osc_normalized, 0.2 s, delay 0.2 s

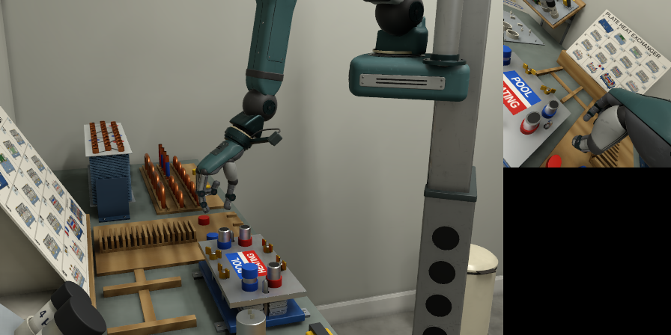R 365 434 121, -4 8 -100, 68 73 3, 20, tips 15 23 125, 15 71 126, 7 44 74. Base. Camera -93 1444 526, 34 -90 -28, -94 -35 0

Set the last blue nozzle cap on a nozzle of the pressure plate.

[0.086, -0.135, -0.172, -0.035, -0.019, -0.020, 0.58, 0.000, 0.000, 0.000, 0.000, 0.000, 0.000, 0.000, 0.000, 0.000, 0.000, 0.000, 0.000]
